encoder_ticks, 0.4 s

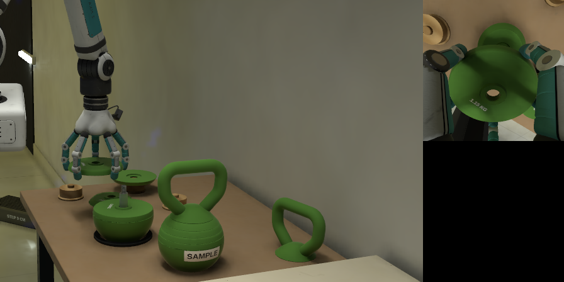R joints -45 30 129 0 21 141, 337 282 126, 0 0 -100, -10 -100 0, 128, tips 0 -74 148, 69 -23 147, 42 57 147, -42 57 147, -68 -23 147. Torso joints 788. Base. Camera 147 -1409 605, 27 94 -23, 96 -27 4
1532,2387,3516,2054,2286,3647,128,0,-74,148,69,-23,147,42,57,147,-42,57,147,-68,-23,147,788,0,0,2048

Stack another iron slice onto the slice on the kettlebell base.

1688,2314,3591,2043,2287,3501,113,0,-54,148,38,-13,145,25,31,146,-24,32,146,-38,-12,146,788,0,0,2048
